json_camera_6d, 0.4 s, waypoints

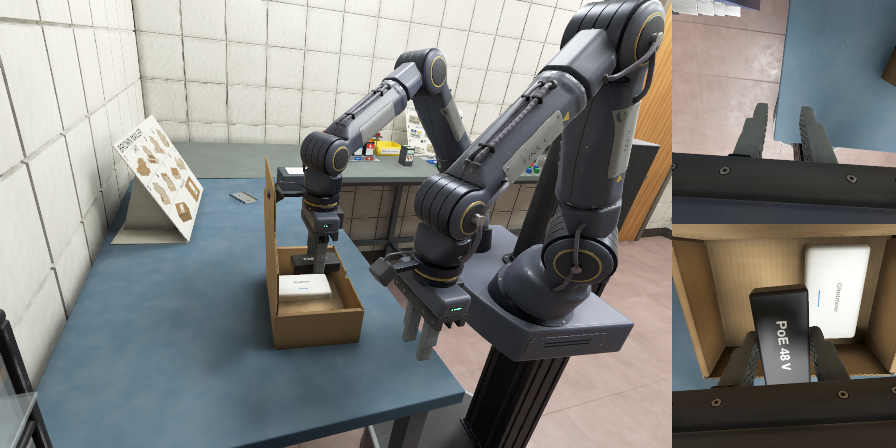R -42 75 750, -10 90 43, -29 -44 85, 45. L 122 179 553, -9 90 43, -35 -43 83, 29. Base. Camera 516, 10 -90 -42
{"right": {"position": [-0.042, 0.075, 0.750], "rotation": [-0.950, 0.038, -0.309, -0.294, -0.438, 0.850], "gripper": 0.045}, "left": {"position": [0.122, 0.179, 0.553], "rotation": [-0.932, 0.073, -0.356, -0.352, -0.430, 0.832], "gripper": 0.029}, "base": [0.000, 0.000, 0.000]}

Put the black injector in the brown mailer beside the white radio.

{"right": {"position": [-0.044, 0.097, 0.718], "rotation": [-0.966, 0.008, -0.258, -0.236, -0.434, 0.869], "gripper": 0.040}, "left": {"position": [0.122, 0.179, 0.553], "rotation": [-0.932, 0.074, -0.356, -0.351, -0.430, 0.832], "gripper": 0.029}, "base": [0.000, 0.000, 0.000]}
